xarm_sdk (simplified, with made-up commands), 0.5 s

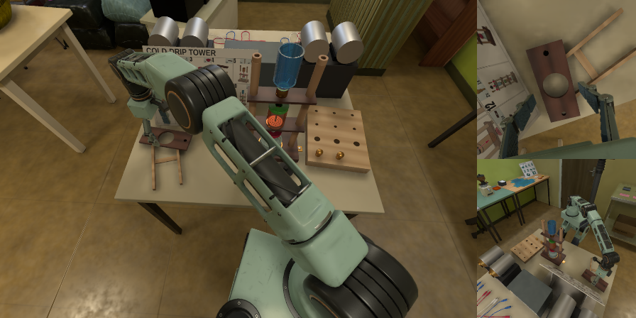R 366 595 59, 1 0 -100, -99 -12 -1, 98. Base. Camera -16 156 695, 49 16 -86, 32 -95 0
arm.set_servo_cartesian([366.0, 594.7, 59.5, -179.6, -0.3, -82.9])
arm.set_gripper_position(604)
base.move(0.0, 0.0, 0.0)

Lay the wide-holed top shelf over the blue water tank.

arm.set_servo_cartesian([366.0, 594.5, 31.1, -179.6, -0.2, -82.9])
base.move(-0.1, -0.1, 0.0)
